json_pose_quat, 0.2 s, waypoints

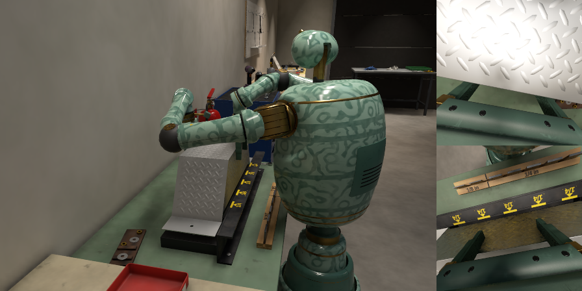R 305 141 229, -1 -2 -100, -59 81 -2, 110. L 466 259 220, -16 -11 -98, -59 81 0, 110. Base. Camera -628 1023 667, 74 -60 -31, -63 -77 0
{"right": {"position": [0.305, 0.141, 0.229], "rotation": [0.007, 0.308, -0.951, 0.011], "gripper": 0.110}, "left": {"position": [0.466, 0.259, 0.220], "rotation": [0.094, 0.306, -0.947, 0.029], "gripper": 0.110}, "base": [0.000, 0.000, 0.000]}

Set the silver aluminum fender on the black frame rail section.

{"right": {"position": [0.309, 0.144, 0.228], "rotation": [0.005, 0.306, -0.952, 0.007]}, "left": {"position": [0.453, 0.249, 0.220], "rotation": [0.108, 0.302, -0.946, 0.039]}, "base": [0.000, 0.000, 0.001]}
